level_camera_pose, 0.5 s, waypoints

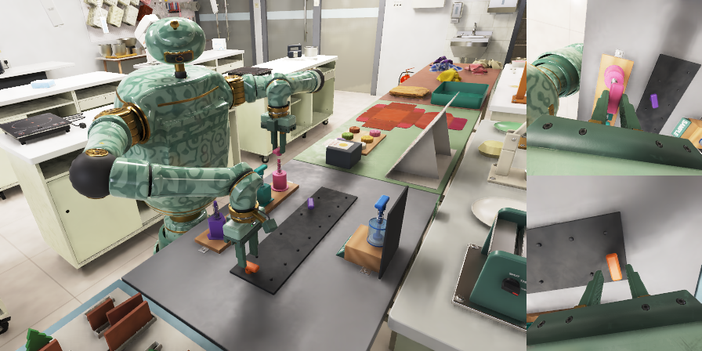R -66 559 649, 0 100 0, -53 0 -85, 39. L 32 449 1066, 0 100 0, 81 0 -58, 20. Base. Camera 616, -2 46 89, 100 5 0
R484640412500600500447500415039 L508612517500600500581500442020 B500500500

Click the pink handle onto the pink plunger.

R484644412 L508619517500600500581500442000
